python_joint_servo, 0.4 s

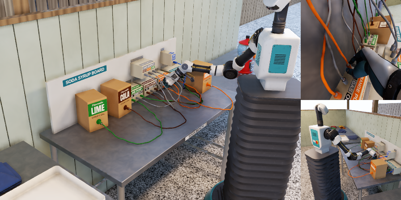R joints 23 27 69 41 -49 -88, 582 -457 61, 47 -48 -74, 56 81 -17, 3, tips 15 34 124, 16 59 126, 7 45 62, -10 43 56, -22 42 51. Torso joints 432. Base. Camera 506 1775 1053, 8 -89 -44, -100 -9 1
arm.servo_j([0.393, 0.463, 1.200, 0.716, -0.863, -1.544])
arm.gripper.move(0.003)
arm.move_thumb(0.015, 0.034, 0.124)
arm.move_index(0.016, 0.059, 0.126)
arm.move_middle(0.007, 0.045, 0.062)
arm.move_ring(-0.010, 0.043, 0.056)
arm.move_little(-0.022, 0.042, 0.051)
torso.move(0.432)
base.move(0.000, 0.000, 0.000)

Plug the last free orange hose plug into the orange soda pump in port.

arm.servo_j([0.452, 0.464, 1.126, 0.741, -0.889, -1.581])
arm.gripper.move(0.001)
arm.move_thumb(0.017, 0.049, 0.120)
arm.move_index(0.019, 0.045, 0.121)
arm.move_middle(0.007, 0.045, 0.063)
arm.move_little(-0.021, 0.041, 0.052)
